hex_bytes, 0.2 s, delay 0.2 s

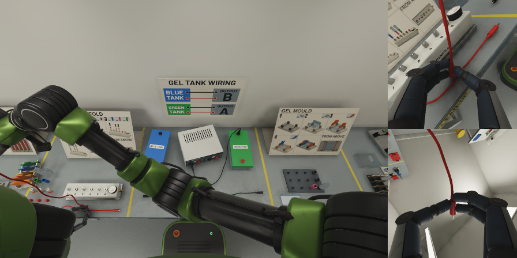R -497 368 151, -76 26 -60, 47 -41 -78, 3, tips 0 -10 127, 12 9 130, -12 11 131. L -529 947 127, 43 49 76, 59 49 -65, 5, tips 0 10 144, 12 -12 146, -12 -12 146. Base. Head 0 57. Camera 1828, 0 84 54, 100 0 0

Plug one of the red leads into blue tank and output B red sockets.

89379A61C8908C27D0FFF8008008008008008008008008008B677E7748947F282EFFF800800800800800800800800800800800800800800
